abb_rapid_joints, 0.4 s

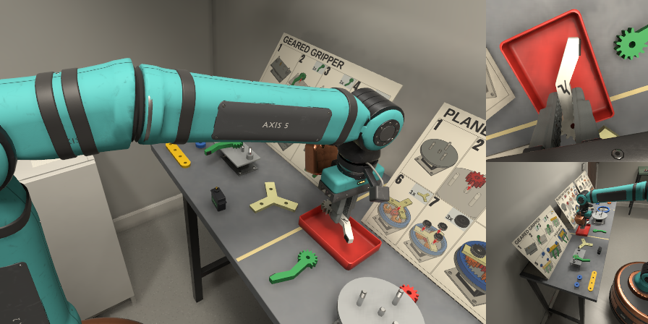R joints 20 -1 104 0 77 -94, 606 -200 68, 0 0 -100, -96 28 0, 14. Camera 123 -422 568, 54 58 -61, 75 -66 3
MoveAbsJ [20.2,-1.1,104.3,0.1,76.7,-93.8], vmax, fine, tool0;
g_MoveTo 13.5;

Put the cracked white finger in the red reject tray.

MoveAbsJ [20.3,-0.4,107.3,0.1,73.1,-93.9], vmax, fine, tool0;
g_MoveTo 7.1;
